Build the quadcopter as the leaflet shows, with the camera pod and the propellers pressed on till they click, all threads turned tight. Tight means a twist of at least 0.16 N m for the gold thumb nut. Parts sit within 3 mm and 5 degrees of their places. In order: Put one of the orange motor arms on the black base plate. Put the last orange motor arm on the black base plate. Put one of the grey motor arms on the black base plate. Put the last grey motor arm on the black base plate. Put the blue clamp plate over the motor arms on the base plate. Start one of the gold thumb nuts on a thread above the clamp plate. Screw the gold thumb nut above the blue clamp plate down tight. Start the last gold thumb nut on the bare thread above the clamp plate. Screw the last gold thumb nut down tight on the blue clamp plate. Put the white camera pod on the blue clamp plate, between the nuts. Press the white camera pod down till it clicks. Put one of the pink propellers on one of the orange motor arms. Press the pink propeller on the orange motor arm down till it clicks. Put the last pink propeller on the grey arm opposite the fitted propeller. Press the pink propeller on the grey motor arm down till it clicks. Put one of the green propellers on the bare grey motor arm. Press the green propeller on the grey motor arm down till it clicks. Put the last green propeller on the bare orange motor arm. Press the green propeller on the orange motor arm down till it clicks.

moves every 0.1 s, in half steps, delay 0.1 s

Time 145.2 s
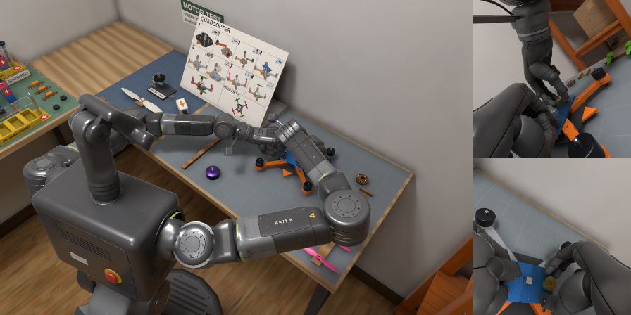C549 R556724439500600499574501567028t515525624i524568626m506568625r490541562l479539557e559668346 L538727445559580490421560513000t521456580i517449625m506457574r490460566l478462560e413704457

R502498501502406501500r500500502
R501500503502410501500l500501501
R501498503502416501500r500499501 Li499500500
R502498501500416500500r500499501
R499498502500412500500r500499501e502522524 Li500501499
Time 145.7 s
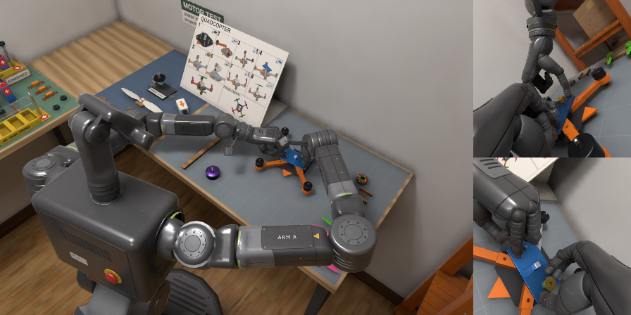C549 R556724438500600500503500600027t515526624i523568626m506567625r490541565l478539559e560673337 L538727445559580490421560513000t521456580i517449625m506457574r490460566l478462560e413704457

R499498502500408500500e502534543 Li500502499
R499500502500402500500e500546561
R500500500500388500500 Li500502499
R498502499500376500500t500505500i500494500m500496500 Li500502499
R497498503502370501500i500493500m500495500 Li500501499
